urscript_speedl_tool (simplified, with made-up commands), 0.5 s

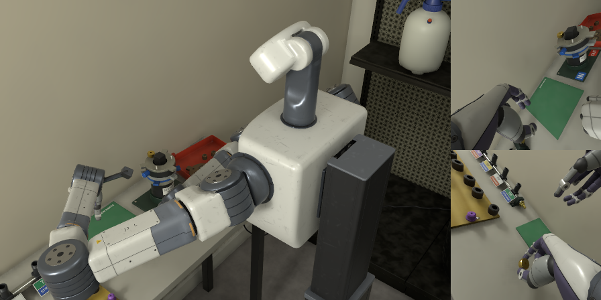R -237 1181 1082, 0 100 0, -97 0 25, 8, tips 15 31 124, 15 64 125, 7 44 64, -10 40 57, -21 40 52. L -373 1046 1101, 0 100 0, 43 0 -90, 38, tips 15 -20 124, 24 -73 125, 6 -73 125, -10 -40 66, -22 -39 59. Base. Camera 1227, -1 61 80, 100 1 0

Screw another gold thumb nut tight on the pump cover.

right: speedl(in_tool([-0.145, 0.029, -0.129, 0.00, 0.00, -0.06]), a=5)
right: rq_move(255)
right: set_thumb([0.000, 0.000, 0.000])
right: set_index([0.000, 0.000, 0.000])
right: set_middle([0.000, 0.002, -0.003])
right: set_ring([0.001, 0.003, -0.002])
right: set_little([-0.001, 0.002, -0.001])
left: speedl(in_tool([0.000, 0.000, 0.000, 0.00, 0.00, 0.00]), a=5)
left: rq_move(155)
left: set_thumb([0.000, 0.000, 0.000])
left: set_index([0.000, 0.000, 0.000])
left: set_middle([0.000, 0.000, 0.000])
left: set_ring([0.000, 0.000, 0.000])
left: set_little([0.000, 0.000, 0.000])
set_base([0.000, 0.000, 0.000])
